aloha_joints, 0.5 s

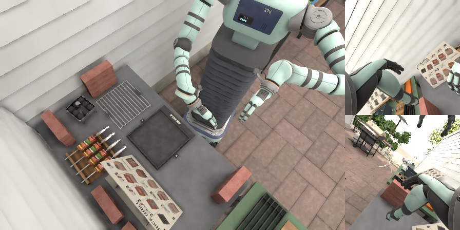R joints 42 13 -25 71 91 -74 -21, 513 19 318, -2 34 -94, 35 88 32, 72, tips 13 -3 105, 20 81 106, 6 81 105. L joints 68 62 -61 125 54 -84 100, 504 133 512, 42 -6 -91, -89 16 -42, 72, tips 13 3 104, 20 -82 106, 5 -81 105. Torso joints 460. Base. Camera 994 14 1295, -40 -15 -91, -47 88 6
[1.184, 1.081, -1.065, 2.184, 0.938, -1.469, 1.743, 0.89, 0.013, 0.003, 0.104, 0.020, -0.082, 0.106, 0.005, -0.081, 0.105, 0.727, 0.219, -0.436, 1.233, 1.597, -1.291, -0.369, 0.89, 0.013, -0.003, 0.105, 0.020, 0.081, 0.106, 0.006, 0.081, 0.105, 0.460, 0.000, 0.000, 0.000]

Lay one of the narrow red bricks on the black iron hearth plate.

[1.186, 1.077, -1.067, 2.177, 0.938, -1.466, 1.740, 0.89, 0.013, 0.003, 0.104, 0.020, -0.082, 0.106, 0.005, -0.081, 0.105, 0.730, 0.218, -0.434, 1.223, 1.601, -1.291, -0.376, 0.89, 0.013, -0.003, 0.105, 0.020, 0.081, 0.105, 0.005, 0.082, 0.105, 0.460, 0.052, 0.140, -0.030]
